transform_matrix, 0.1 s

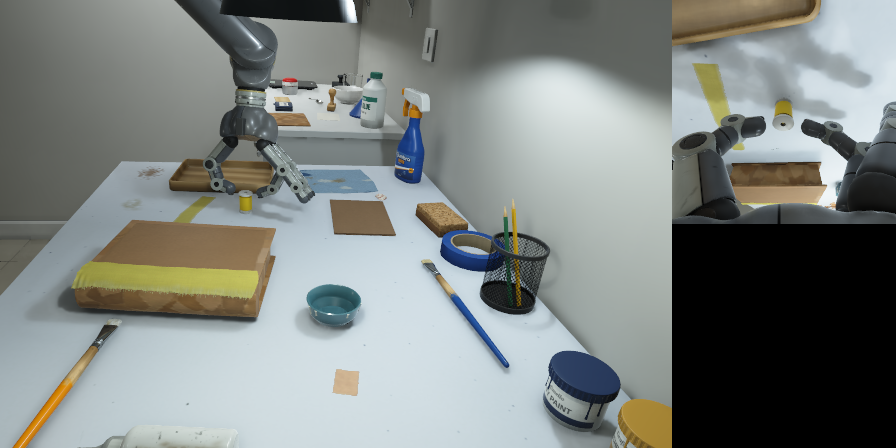R 590 -158 799, -19 -10 -98, 50 -86 0, 43, tips 0 -35 157, 30 125 157, 0 32 160, -30 125 157. Camera -21 -828 1157, 74 53 -42, 61 -79 6
matrix: 0.843 0.503 -0.188 0.590 0.493 -0.864 -0.104 -0.158 -0.215 -0.005 -0.977 0.799; gripper: 0.043; thumb: 0.000 -0.035 0.157; index: 0.030 0.125 0.157; middle: 0.000 0.032 0.160; ring: -0.030 0.125 0.157

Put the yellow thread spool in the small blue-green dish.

matrix: 0.844 0.504 -0.184 0.591 0.493 -0.864 -0.104 -0.159 -0.211 -0.002 -0.977 0.789; thumb: 0.000 -0.035 0.158; index: 0.030 0.124 0.157; middle: 0.000 0.033 0.160; ring: -0.030 0.124 0.157
